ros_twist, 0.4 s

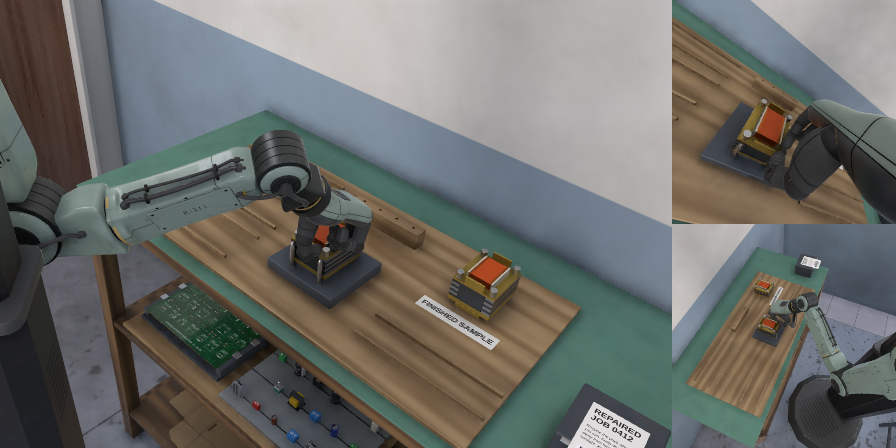R 150 -494 88, 0 0 -100, 53 -85 0, 5, tips 32 38 127, 24 71 130, 8 53 77, -13 50 68. Base. Camera -632 -325 744, 79 -18 -59, -16 -98 9

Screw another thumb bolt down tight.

twist: {linear: {x: 0.000, y: 0.000, z: 0.000}, angular: {x: 0.00, y: 0.00, z: 0.00}}
gripper: {position: 0.000}
thumb: {thumb_x: -0.035, thumb_y: 0.021, thumb_z: 0.002}
index: {index_x: 0.000, index_y: -0.006, index_z: 0.003}
middle: {middle_x: 0.000, middle_y: 0.001, middle_z: 0.031}
ring: {ring_x: 0.000, ring_y: -0.005, ring_z: 0.028}
cmd_vel: {linear: {x: 0.000, y: 0.000}, angular: {z: 0.000}}
